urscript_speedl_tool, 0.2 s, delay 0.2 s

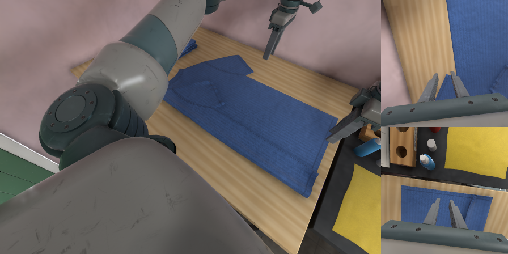R 450 436 265, 0 100 0, -65 0 -76, 30. L 341 407 662, 0 100 0, -65 0 -76, 40. Base. Head 53 56. Camera 519, 0 83 56, 100 0 0

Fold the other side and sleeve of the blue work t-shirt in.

speedl(in_tool([0.077, 0.016, 0.000, 0.00, 0.00, 0.00]), a=5) # right
rq_move(196) # right
speedl(in_tool([0.000, 0.000, 0.000, 0.00, 0.00, 0.00]), a=5) # left
rq_move(175) # left
set_base([0.000, 0.078, 0.00])
set_head([0.00, 0.00])
